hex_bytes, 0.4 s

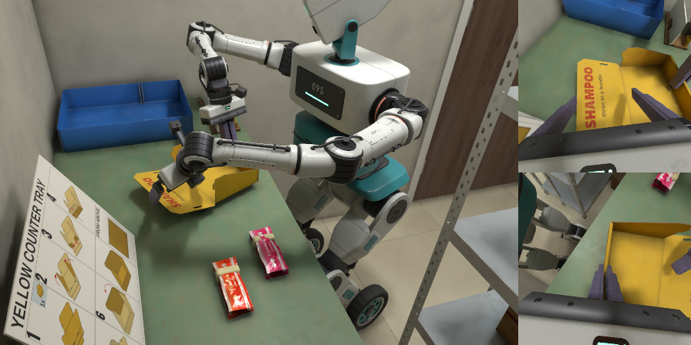R -53 699 1059, 21 95 -22, -74 0 -67, 6. L -191 681 891, -32 78 54, 73 -16 67, 128. Base. Camera 748, 2 58 82, 100 -3 0

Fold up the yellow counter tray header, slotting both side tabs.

7D47F5873800800800FFF9279F569284C7F7832200800800800
